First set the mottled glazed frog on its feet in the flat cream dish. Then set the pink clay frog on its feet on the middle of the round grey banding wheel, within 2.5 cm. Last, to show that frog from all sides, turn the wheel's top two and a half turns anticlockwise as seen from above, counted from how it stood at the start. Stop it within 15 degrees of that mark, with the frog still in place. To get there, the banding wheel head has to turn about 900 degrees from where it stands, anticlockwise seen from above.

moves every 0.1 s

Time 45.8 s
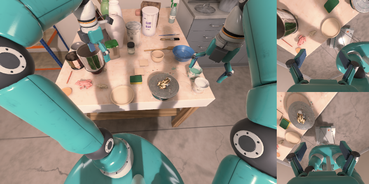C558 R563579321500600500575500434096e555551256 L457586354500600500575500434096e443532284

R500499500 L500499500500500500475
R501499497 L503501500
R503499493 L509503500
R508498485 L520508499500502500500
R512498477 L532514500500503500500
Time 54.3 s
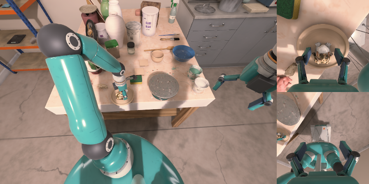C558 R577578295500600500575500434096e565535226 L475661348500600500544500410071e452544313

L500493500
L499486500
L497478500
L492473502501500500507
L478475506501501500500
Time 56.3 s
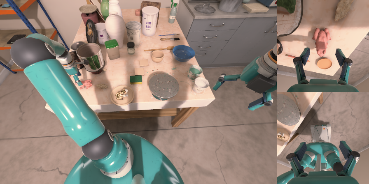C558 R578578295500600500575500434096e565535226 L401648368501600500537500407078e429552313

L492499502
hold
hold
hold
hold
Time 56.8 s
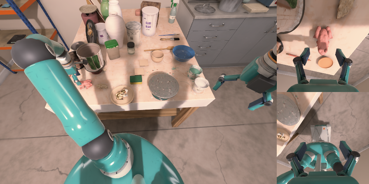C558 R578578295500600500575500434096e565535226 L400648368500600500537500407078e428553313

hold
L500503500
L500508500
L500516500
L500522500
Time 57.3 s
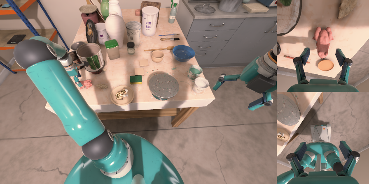C558 R578578295500600500575500434096e565535226 L400653369500600500537500407078e427555315

L501525500
L501523500500500500460
L500517500500500500460
L500510500500500500460
L500504500
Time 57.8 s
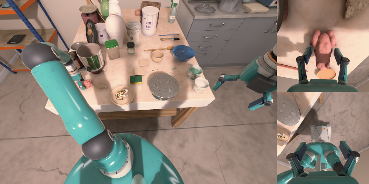C558 R578578295500600500575500434096e565535226 L400663369500600500537499407064e425560318

L500500499501500500460
L500499499501500501460
L500499500500500500490
L500499500500500500490
L500499500500500500490
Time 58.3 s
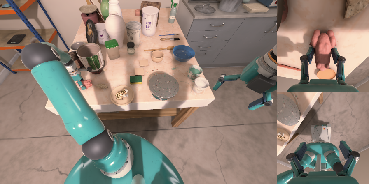C558 R578578295500600500575500434096e565535226 L400663369500600500537500407055e425560318

hold
hold
L500493500
L502485499
L511476495
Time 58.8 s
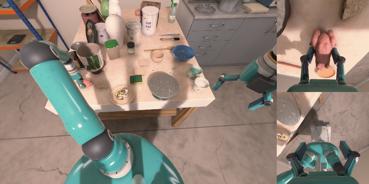C558 R578578295500600500575500434096e565535226 L401659368500600500537500407055e426558317

L523472490
L535474486
L542480483
L546485482
L547489481
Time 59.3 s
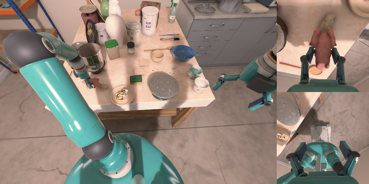C558 R578578295500600500575500434096e565535226 L423648360499600500537501407055e435545307

L548491481
L548493481
L549493483
L549493484500501499500
L550493486
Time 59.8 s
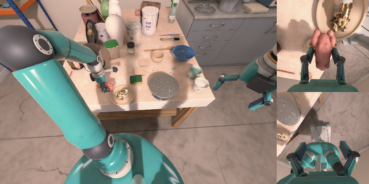C558 R578578295500600500575500434096e565535226 L447645352499600500536501407055e443538299

L551493489
L551494491
L551494493
L551493496
L552493498499501499500
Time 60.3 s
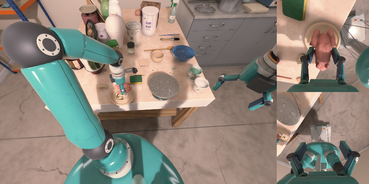C558 R578578295500600500575500434096e565535226 L478642347499600501535501407055e449536300

L553493501
L552494503
L552494506
L552493508
L551493509
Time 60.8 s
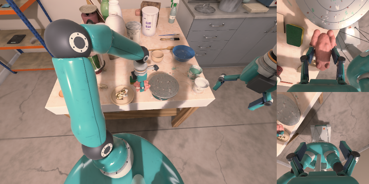C558 R578578295500600500575500434096e565535226 L506639350499600500535500406055e462539308

L551494509
L551495509
L550495509
L547497509500501499500
L541500508
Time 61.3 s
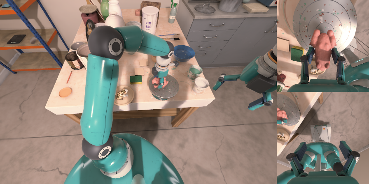C558 R578579295500600500575500434096e565535226 L534637355500600499534500406055e480546316

L528503505
L516504502
L506502501
L501499500
hold
hold
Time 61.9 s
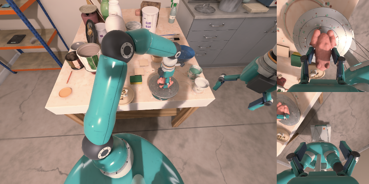C558 R578578295500600500575500434096e565535226 L540639357500600500534500406055e487550319

L500501500
L500504500
L500507500
L500508500
L499507500
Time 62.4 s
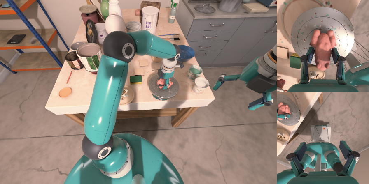C558 R578579295500600500575500434096e565535226 L540642357500600500534500406055e488552320

L499504500501500500523
L500501500
hold
hold
hold
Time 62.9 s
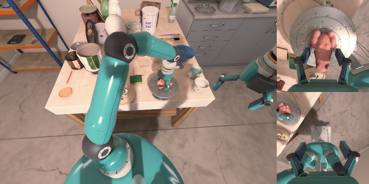C558 R578579295500600500575500434096e565535226 L540644357500600500534500406079e488552320

L499498499
hold
hold
L500493500
L500486499500500500460
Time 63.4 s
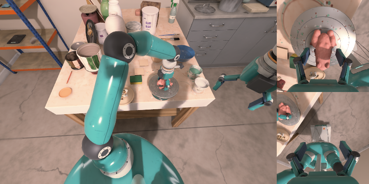C558 R578579295500600500575500434096e565535226 L540642357500600500534500406078e488552320

L500474499500500500460
L499465499500501500460
L498460498502504499460
L496461495504507498460
L492474487504507498460
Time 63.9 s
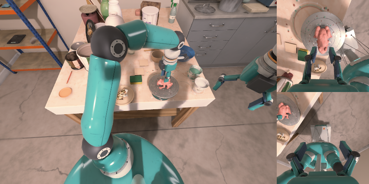C558 R578579295500600500575500434096e565535226 L540625356502600504529503404039e483545314

L486491479504507498461
L483510474505509497500
L482524473505510496500
L487534479505509496500
L492538488504507497500
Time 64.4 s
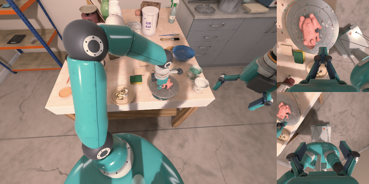C558 R578578295500600500575500434096e565536226 L532635343510599513512512401000e473538307

L497532495502504498500
L499522498
L499514499
L499508500
hold
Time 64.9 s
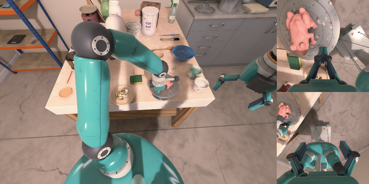C558 R578578295500600500575500434096e565536227 L531644343512598514510513401000e475541310

L500505500
hold
hold
L503503497
L508502494
L517502490
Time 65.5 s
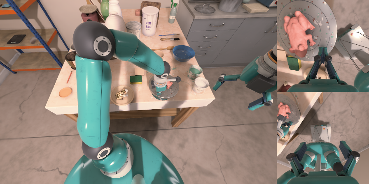C558 R578578295500600500575500434096e565536226 L534644341511598514510513401000e476541310

L527502488
L537502492
L545502498
L547502507501501499500
L544502517
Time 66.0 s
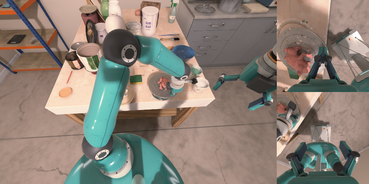C558 R578578295500600500575500434096e565535226 L555644340512598514509513401000e491545311

L537502528501500499500
L531502536
L521502542501500499500
L511502546
L499502547
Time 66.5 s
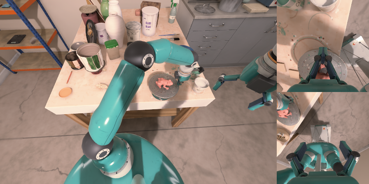C558 R578578295500600500575500434096e565535226 L567644361513598515510514401000e502558318

L489502546501500500500
L477502542
L468502536
L460502527
L455502517
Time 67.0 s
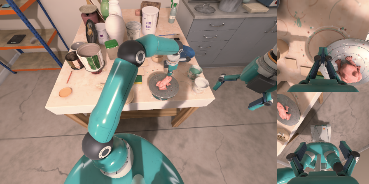C558 R578579295500600500575500434096e565535226 L552644381513598516510515402000e495562326

L452502505
L452502495499500501500
L455502483498500501500
L459502474
L467502464498500501500
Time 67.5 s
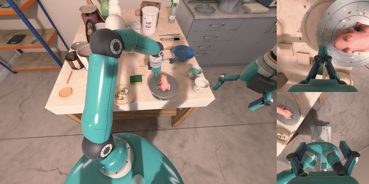C558 R578578295500600500575500434096e565536226 L528644374513598516510514401000e478551323

L475502457
L487502453
L497502452498500501500
L509502453
L519502456499500501500
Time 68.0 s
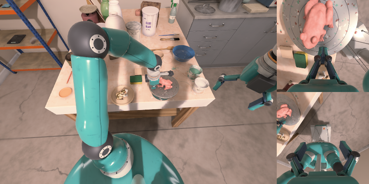C558 R578578295500600500575500434096e565536227 L526644349511598514509513401000e472542312

L530502462
L537502470
L543502480
L547502490500500499500
L548502502
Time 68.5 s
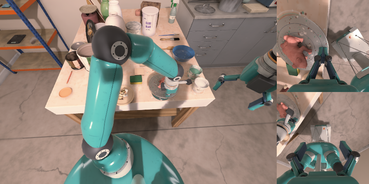C558 R578578295500600500575500434096e565535226 L548644338511598514509513401000e485543310

L546502513
L540502524501500499500
L534502532
L525502540501500499500
L516502545
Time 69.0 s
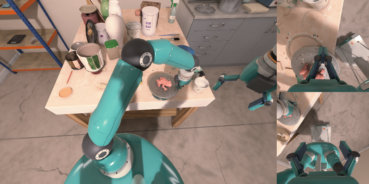C558 R578578295500600500575500434096e565535226 L567644354512598515509514401000e501554315

L504502547501500499500
L493502547
L481502543
L472502539
L463502531
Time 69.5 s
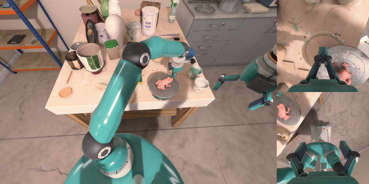C558 R578578295500600500575500434096e565535226 L559644377513598516510515402000e499563324

L457501522
L453502510
L452502499499500501500
L453502487
L456502478
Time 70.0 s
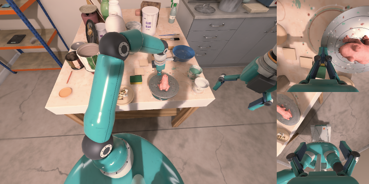C558 R578578295500600500575500434096e565536226 L537644380513598516509515402000e483555325

L463502468498500501500
L471502460
L482502455498500502500
L493502452
L505502452
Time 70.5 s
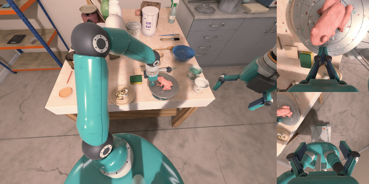C558 R578578295500600500575500434096e565536227 L524644356511598514509513401000e471544315

L515502454
L526502459
L534502466
L541502476
L545502486
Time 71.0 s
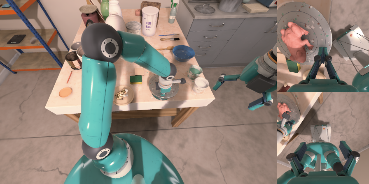C558 R578578295500600500575500434096e565536227 L541644338511598514509513401000e480541310

L547502498
L547502508500500499500
L543502519501500499500
L538502528501500499500
L529502537501500499500
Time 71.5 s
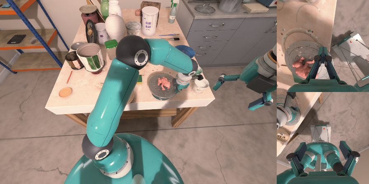C558 R578578295500600500575500434096e565535226 L562644345512598515509514401000e498550313

L520502543
L509502546501500499500
L498501547
L488501544
L480502538
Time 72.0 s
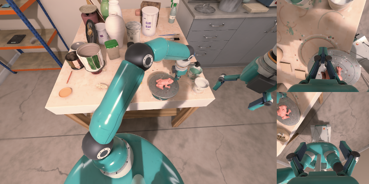C558 R578578295500600500575500434096e565535226 L564644371513598516510515402000e502562322

L478501529
L479501519
L484501511
L490501506
L495501502
